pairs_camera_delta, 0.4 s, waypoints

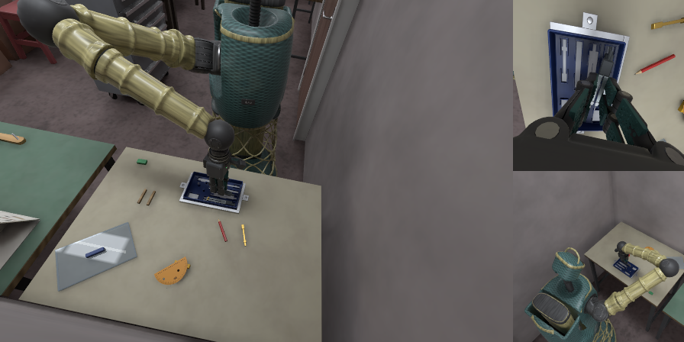R -134 58 821, -12 69 71, -30 66 -69, 15. Base. Camera 776, 10 -59 -80

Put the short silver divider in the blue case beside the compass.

position x=+5 y=+0 z=+22 rotation rx=+1.0 ry=-5.9 rz=-5.9 grip=-5 | base forward=+0 left=+0 turn_left=+0.0
